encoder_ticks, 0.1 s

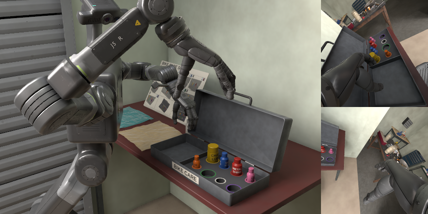R joints 30 110 14 102 111 -90 16, 315 -447 487, 0 0 -100, 100 0 0, 96, tips 15 -12 123, 21 106 124, 4 106 125, -13 107 122, -28 104 102. L joints 53 66 -55 142 65 -66 30, 320 153 159, -4 -4 -100, -73 68 0, 67, tips 15 -6 125, 24 -88 126, 6 -88 126, -10 -40 66, -21 -39 59. Torso joints 304. Base. Camera 206 -1221 736, 1 94 -34, 100 -2 -2
2388,3304,2212,3209,3307,1020,2232,96,15,-12,123,21,106,124,4,106,125,-13,107,122,-28,104,102,2655,2803,1420,3661,2788,1293,2389,67,15,-6,125,24,-88,126,6,-88,126,-10,-40,66,-21,-39,59,304,0,0,2048

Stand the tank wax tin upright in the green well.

2388,3304,2212,3209,3306,1020,2232,96,15,-12,123,21,106,124,4,106,125,-13,107,122,-28,104,102,2612,2975,1455,3677,2882,1408,2310,67,15,-6,125,24,-88,126,6,-88,126,-10,-40,66,-21,-39,59,304,0,0,2048
